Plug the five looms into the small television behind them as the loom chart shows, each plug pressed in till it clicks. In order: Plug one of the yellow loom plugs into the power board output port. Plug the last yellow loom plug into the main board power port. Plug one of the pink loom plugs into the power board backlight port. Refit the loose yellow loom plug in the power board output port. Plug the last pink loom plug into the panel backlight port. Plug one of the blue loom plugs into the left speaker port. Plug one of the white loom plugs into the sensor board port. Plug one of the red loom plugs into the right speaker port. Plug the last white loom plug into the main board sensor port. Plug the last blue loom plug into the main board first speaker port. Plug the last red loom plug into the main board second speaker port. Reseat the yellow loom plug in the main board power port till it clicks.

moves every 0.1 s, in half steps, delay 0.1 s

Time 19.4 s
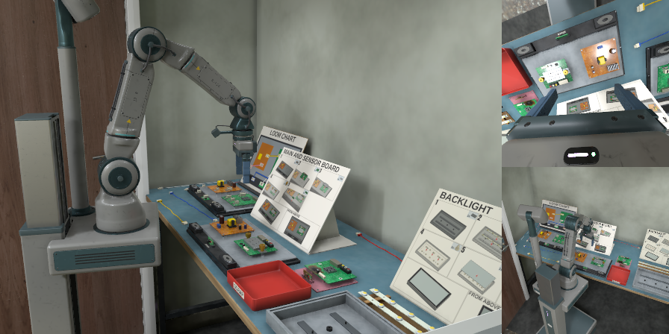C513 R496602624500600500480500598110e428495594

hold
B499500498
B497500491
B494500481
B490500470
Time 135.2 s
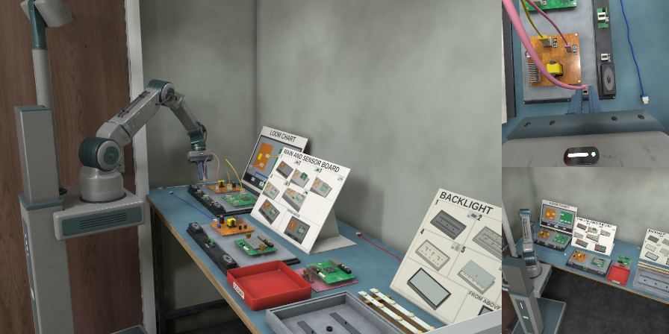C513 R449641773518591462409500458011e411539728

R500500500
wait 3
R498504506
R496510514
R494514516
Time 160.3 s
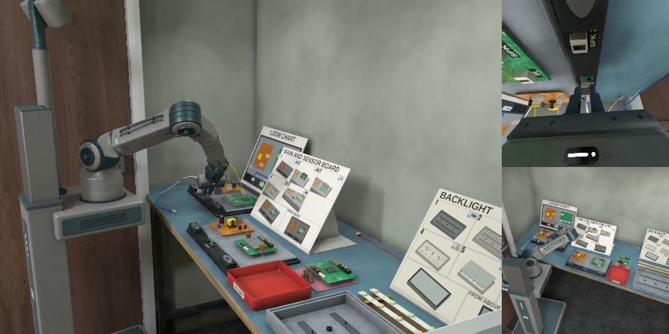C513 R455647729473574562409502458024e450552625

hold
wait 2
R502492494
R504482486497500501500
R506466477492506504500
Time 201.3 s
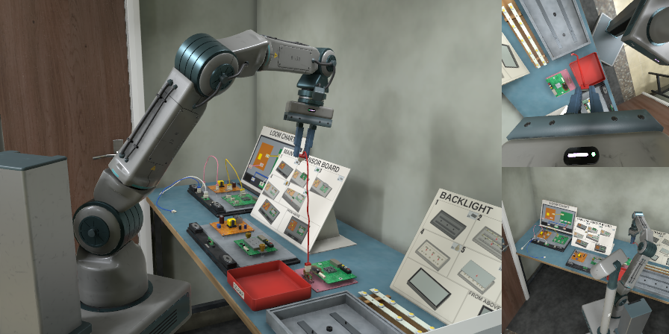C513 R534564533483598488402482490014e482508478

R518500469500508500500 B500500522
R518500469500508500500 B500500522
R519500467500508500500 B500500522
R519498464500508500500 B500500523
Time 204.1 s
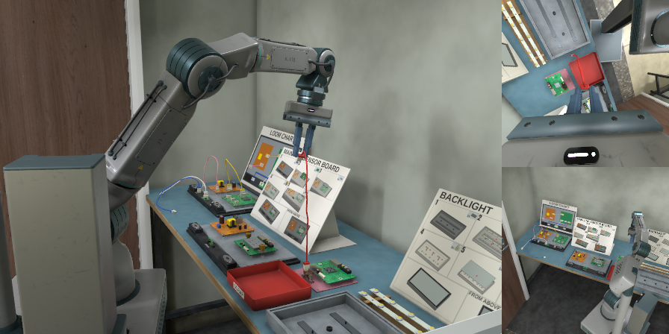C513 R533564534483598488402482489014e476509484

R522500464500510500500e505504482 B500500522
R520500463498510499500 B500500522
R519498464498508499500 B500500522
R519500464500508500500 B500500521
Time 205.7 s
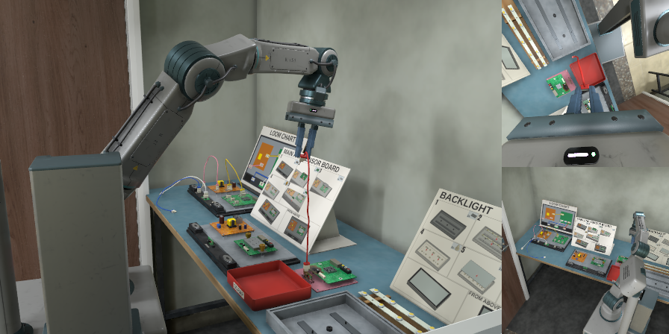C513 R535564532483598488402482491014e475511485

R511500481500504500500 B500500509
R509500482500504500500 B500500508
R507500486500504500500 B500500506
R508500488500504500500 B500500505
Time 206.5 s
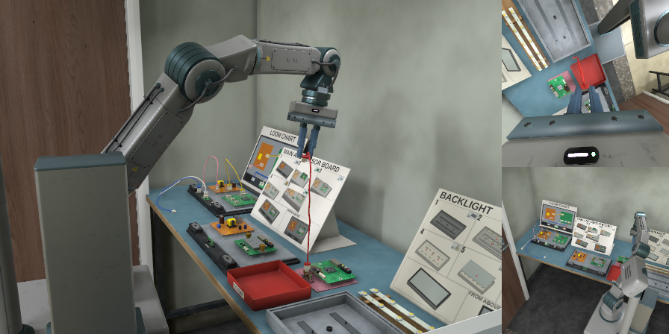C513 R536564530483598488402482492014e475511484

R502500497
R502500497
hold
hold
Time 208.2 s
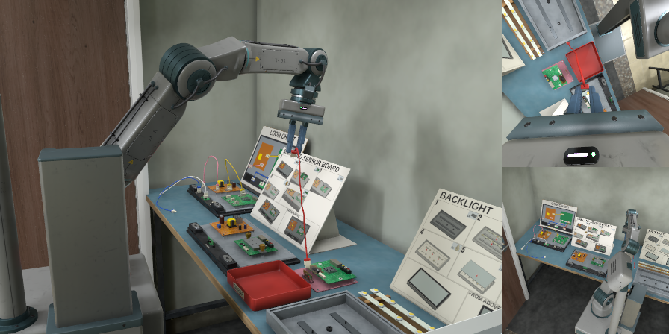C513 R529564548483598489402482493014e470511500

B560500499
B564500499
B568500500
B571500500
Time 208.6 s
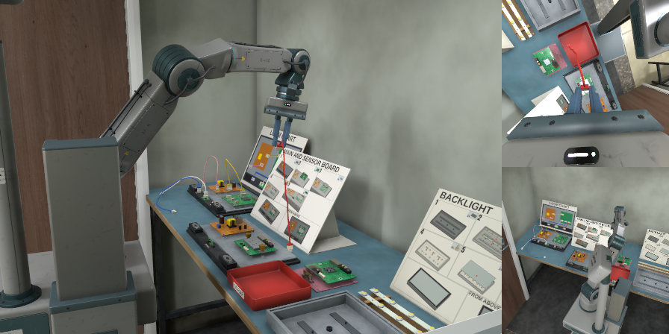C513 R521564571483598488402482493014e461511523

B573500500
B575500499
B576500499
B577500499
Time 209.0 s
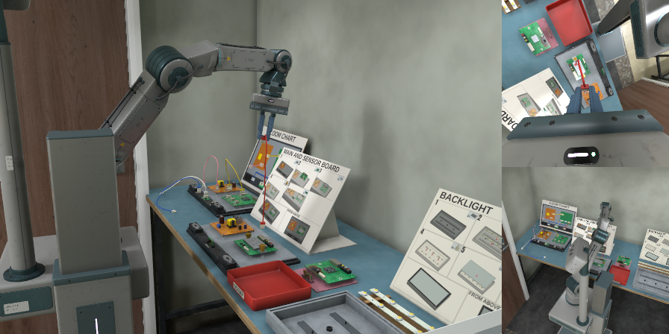C513 R511564600483598489402482493014e451511551

B576500500
B575500500
B572500500
B570500500
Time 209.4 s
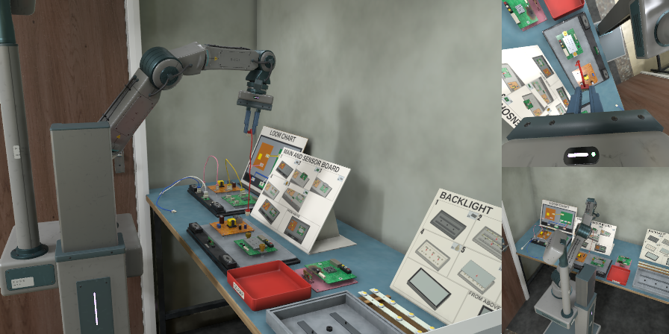C513 R500564629483598488402482493014e441511581

B566500499
B563500499
B558500499
B553500500
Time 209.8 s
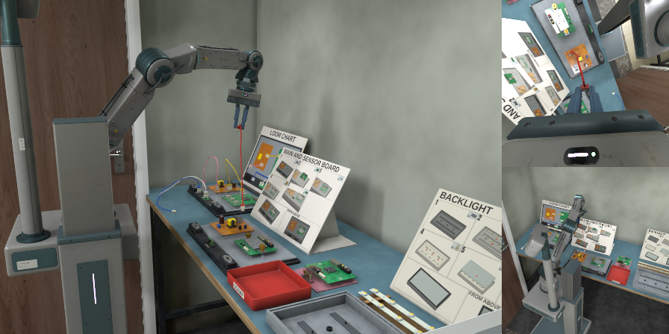C513 R491564655483598488402482493014e431511607

B546500500
B540500500
B534500500
B528500500
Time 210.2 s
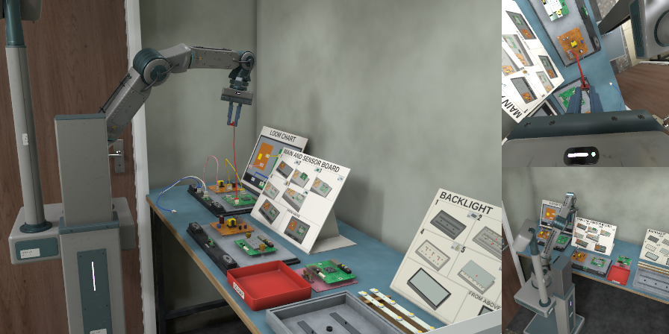C513 R485564672483598488402482493014e425511626

B520500500
B512500500
hold
hold
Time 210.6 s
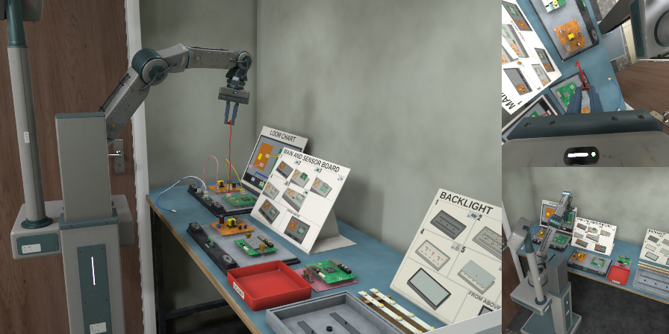C513 R482564679483598488402482493014e422511634

hold
hold
hold
hold
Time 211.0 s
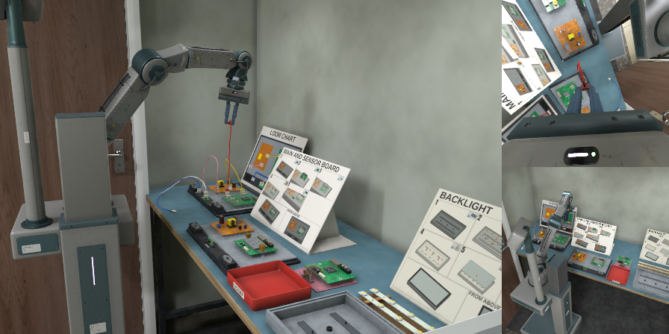C513 R482564679483598489402482493014e422511634

hold
hold
hold
hold
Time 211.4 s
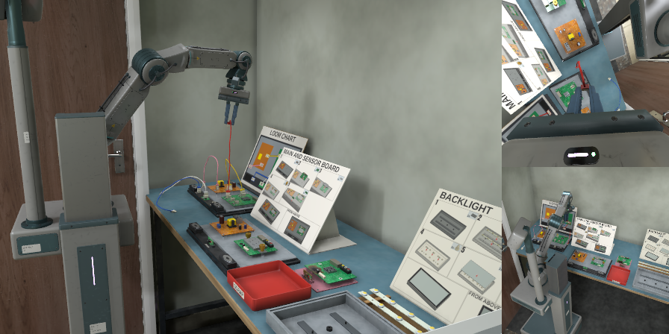C513 R482564679483598489402482493014e422511634

hold
hold
hold
hold
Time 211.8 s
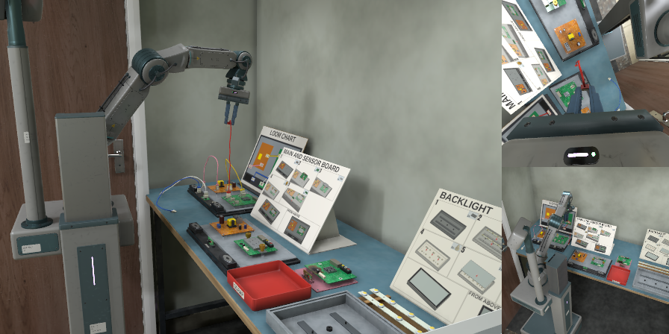C513 R482564679483598489402482493014e422511634

hold
hold
hold
hold
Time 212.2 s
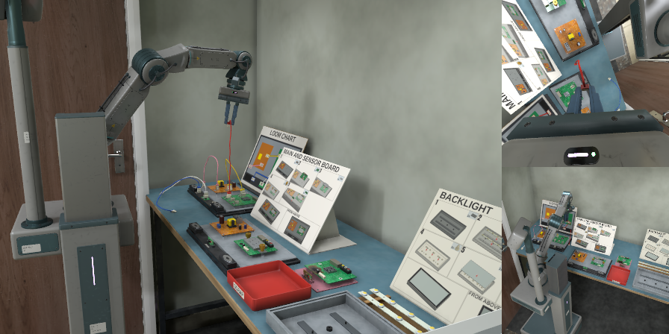C513 R482564679483598489402482493014e422511634

hold
hold
hold
hold
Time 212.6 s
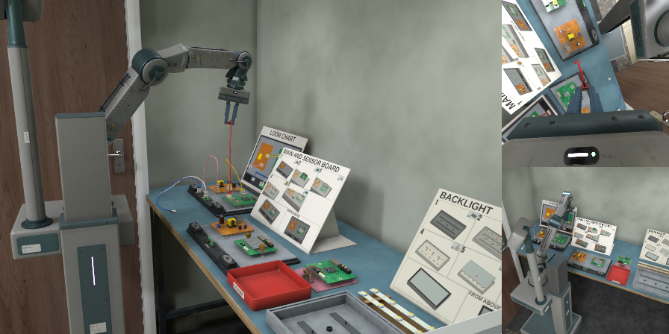C513 R482564679483598489402482493014e422511634

hold
hold
hold
hold
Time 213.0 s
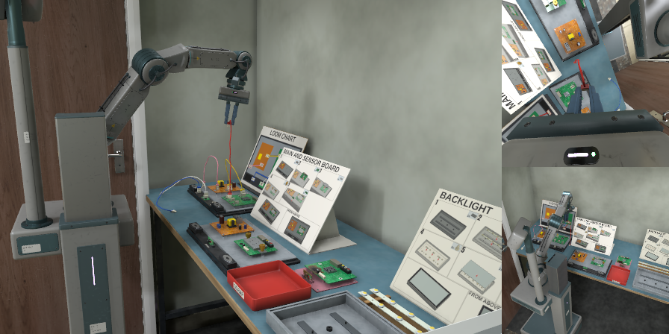C513 R482564679483598489402482493014e422511634

hold
hold
hold
hold
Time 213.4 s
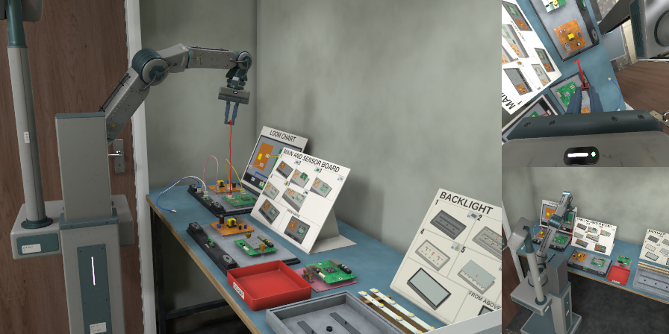C513 R482564679483598489402482493014e422511634

hold
hold
hold
hold
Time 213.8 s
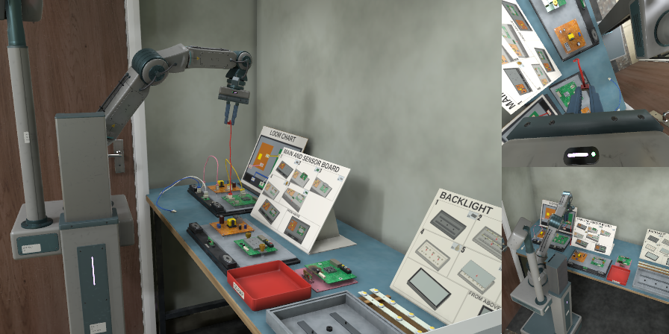C513 R482564679483598489402482493014e422511634

hold
hold
hold
hold
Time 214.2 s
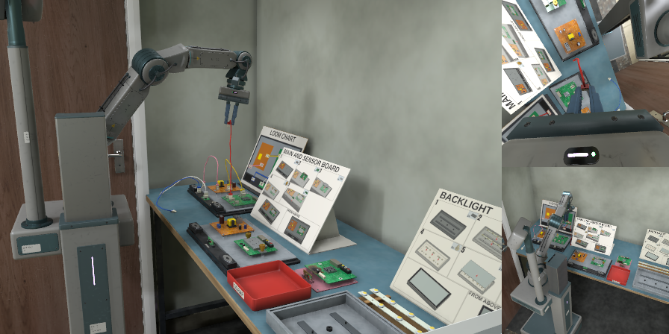C513 R482564679483598489402482493014e422511634

hold
hold
hold
hold
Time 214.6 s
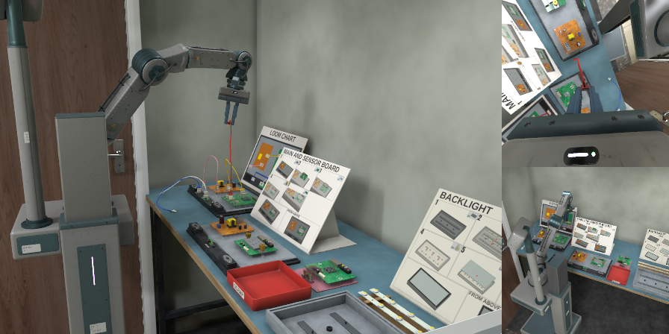C513 R482564679483598489402482493014e422511634

hold
hold
hold
hold
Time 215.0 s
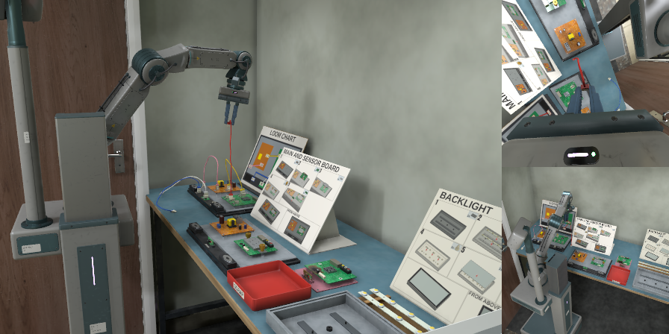C513 R482564679483598489402482493014e422511634

hold
hold
hold
hold
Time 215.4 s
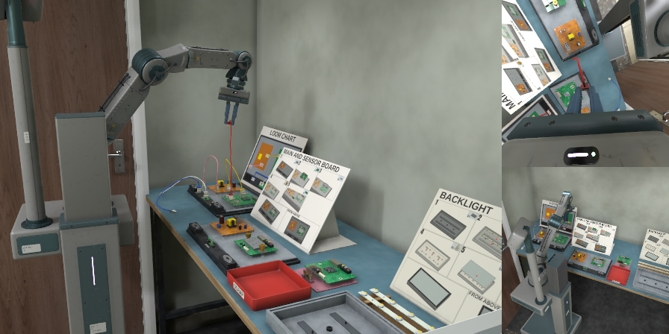C513 R482564679483598489402482493014e422511634

hold
hold
hold
R492504497500502500500
R484508494498506499500
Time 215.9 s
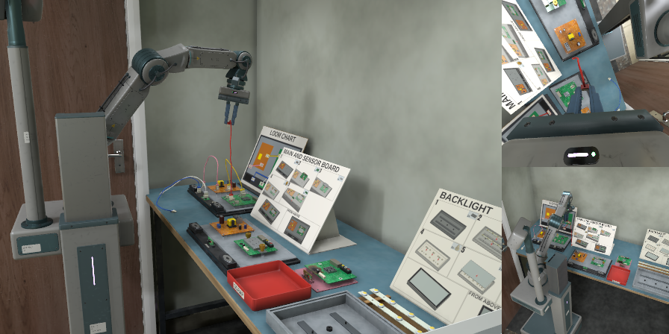C513 R482564679483598489402482493014e422511634

R471514490498510496500
R460520488498512496500
R447526482496516495500
R441530480496520495500
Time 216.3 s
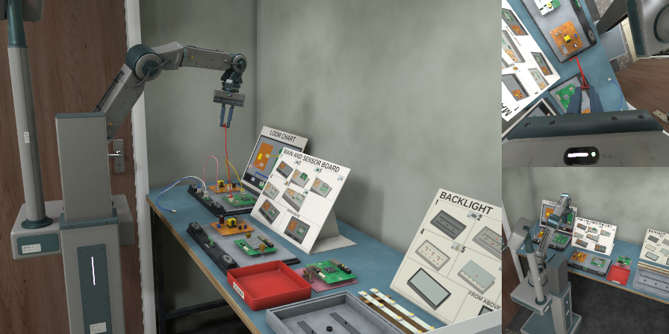C513 R477567677484598488401484500014e416507632

R437532480496522495500
R437532480497522493500
R440534482497520493500
R446538483494518494500
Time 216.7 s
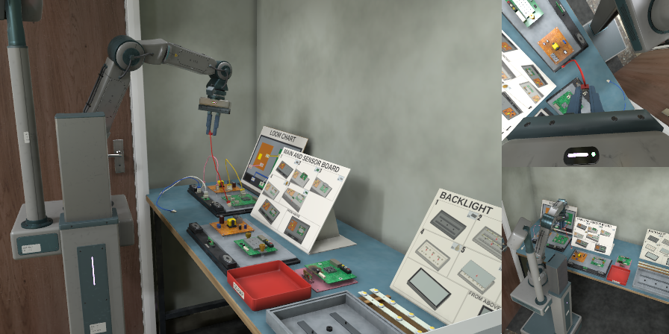C513 R465574673486598488402488514014e402500631

R456544487494514494500
R465548491496510495500
R472550498496506495500e490496501
R481552507494502494500e507502500
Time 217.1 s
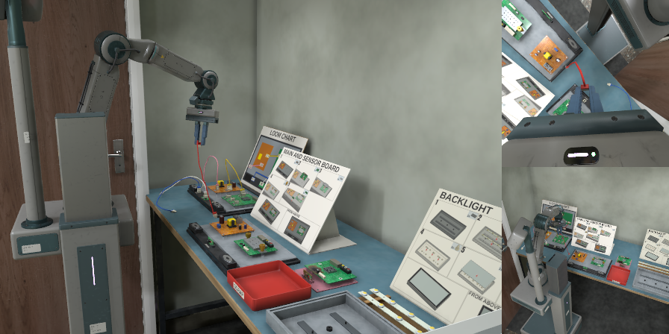C513 R455583670489598486403493525014e392496632

R492552519492496494500
R501550532488488497500
R512548547485478497500
R522548558482470498500
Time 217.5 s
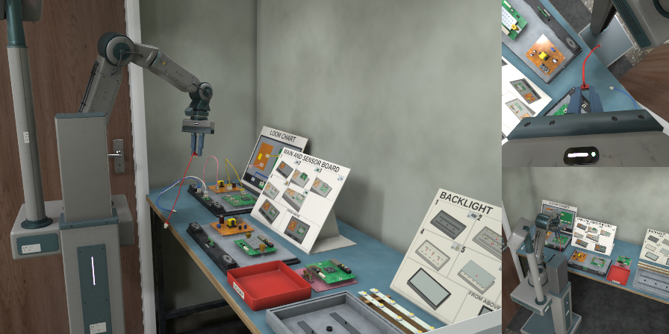C513 R453594673493598480403498523014e397498633

R527550564478464497500
R526556565474460495500
R526562565473458494500
R527568564471458493500e568566581
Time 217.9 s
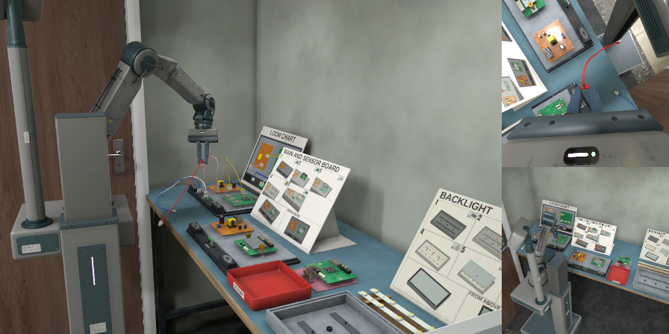C513 R458604686501593465400501499014e414507643

R525574560469462492500e562574587
R523582556471466493500
R517590547473470494500
R513594538476476496500
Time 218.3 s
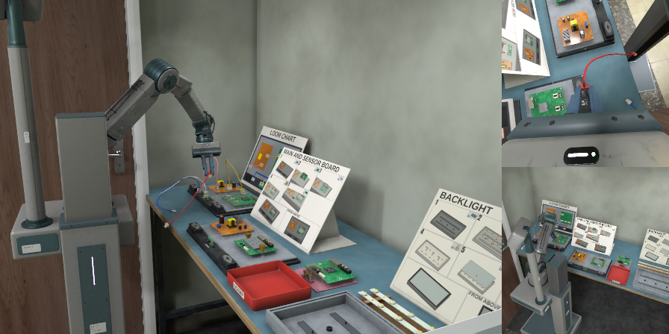C513 R463620698517584448404502472014e426522661

R510586528482484495500
R508572520488490497500e520564549
R504548512492494497500e514542526
R502528504
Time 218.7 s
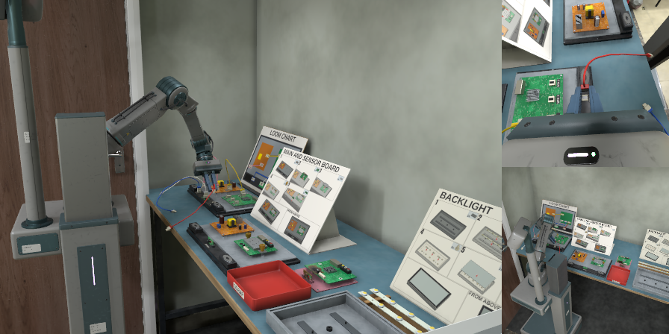C513 R465637705527575440409500459014e431537676

R501510503500498500500
hold
hold
hold
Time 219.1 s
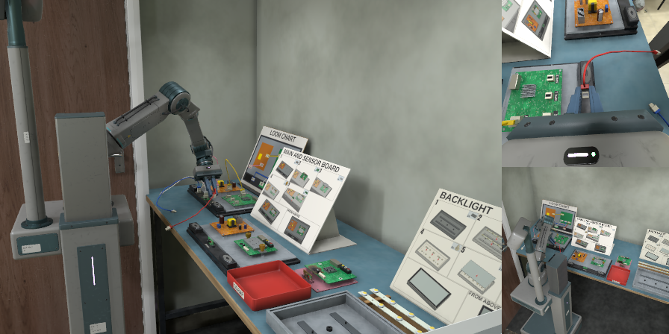C513 R465641706528574439409500458014e432540678

hold
hold
hold
R498506503498500499500
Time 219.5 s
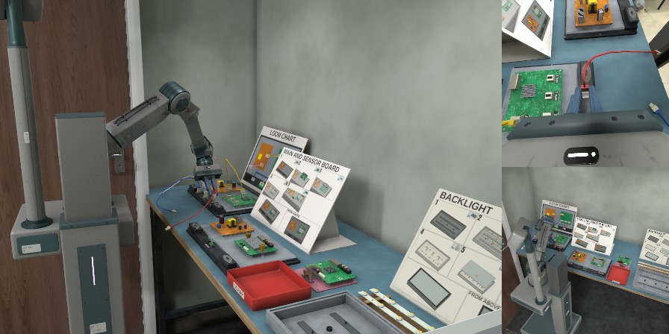C513 R465641706528574439409500458014e432540677

R497512508
R499516509497500498500
R498516506
R499514502498500499500
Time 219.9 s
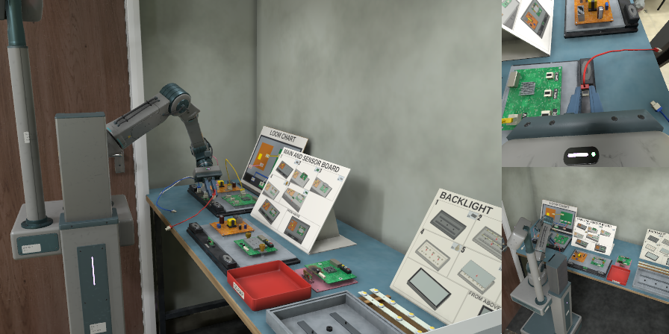C513 R465643707529573438409500458014e432542679

R500512500
R502510501
R500512500
R500514500
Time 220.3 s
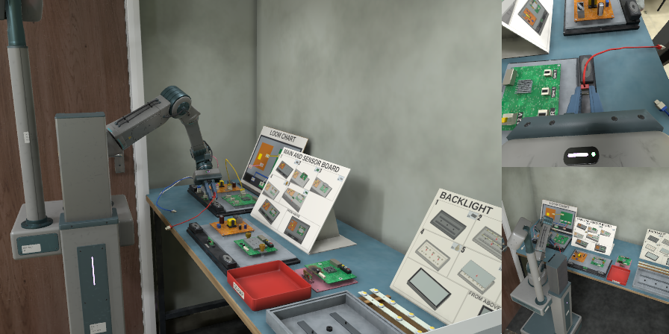C513 R465646708529573438409500458014e433544681

R498520499
R498524499
R498526499
hold
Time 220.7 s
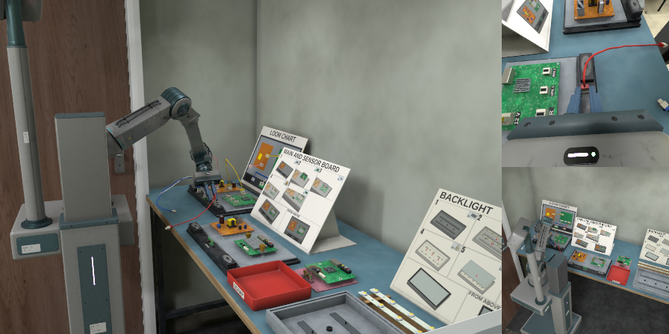C513 R465647708530572437409501458014e433546682

hold
R500512500
R500502500
R500500500503500502500
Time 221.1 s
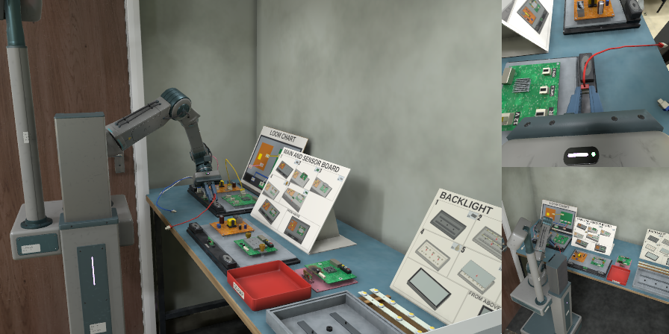C513 R465647708530571436409500458014e433546683

R500500500502500501510
R500500500500500500507
hold
hold
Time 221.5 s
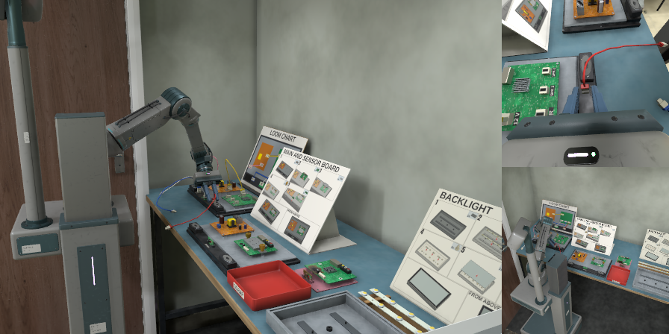C513 R465647708529572437409500458020e433545682

hold
R500496500
R500494500500500500479
hold
hold
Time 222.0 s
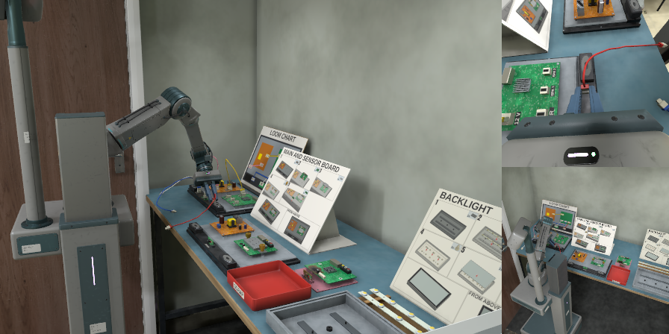C513 R465647708529572437409500458014e433545682

hold
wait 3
R498496499
R498494499
hold
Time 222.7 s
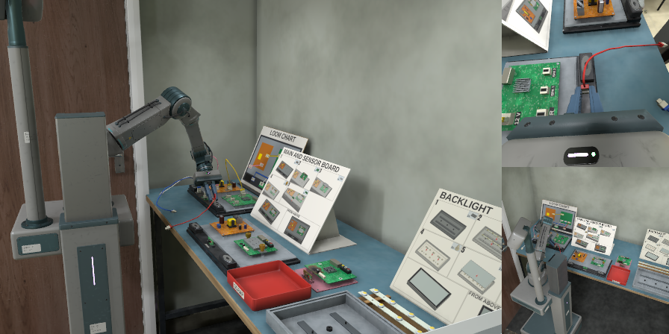C513 R465647708529573438409500458014e433545682

hold
R498500499e506506499
R498504499
R498508499
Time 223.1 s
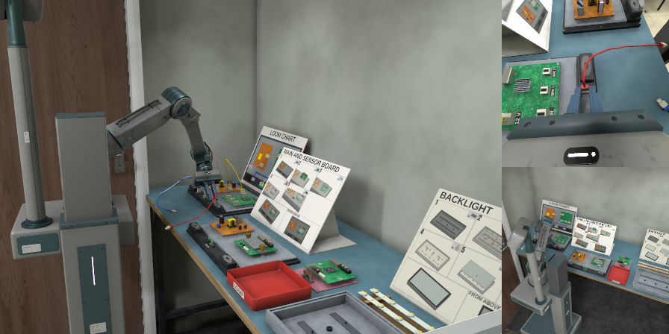C513 R465647708529572437409500458014e433545681

R498512499
hold
hold
hold
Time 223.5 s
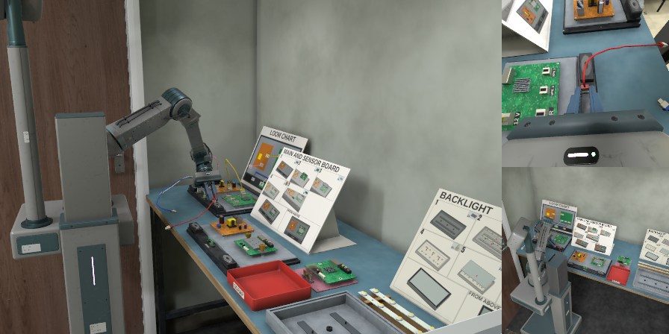C513 R465647708529572437409500458014e433546682

R498502499
R498496499
R498494499
R498494499500500500513
